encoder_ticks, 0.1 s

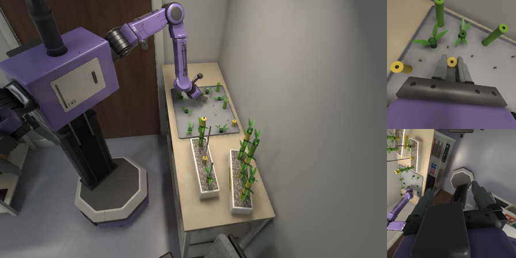R joints 154 68 67 103 -3 -131 101, 401 -292 526, 14 26 -96, -17 -94 -28, 94. L joints 143 67 -27 118 -3 63 133, 340 583 39, 34 62 -71, 87 -49 0, 24. Torso joints 832. Base. Camera 856 -340 1014, -33 54 -77, 81 59 6
3798,2823,2813,3222,2015,552,3195,94,3680,2805,1743,3388,2017,2770,3563,24,832,0,0,2048

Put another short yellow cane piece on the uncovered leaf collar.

3798,2822,2813,3222,2015,552,3195,94,3680,2805,1744,3387,2017,2770,3563,16,832,0,0,2048
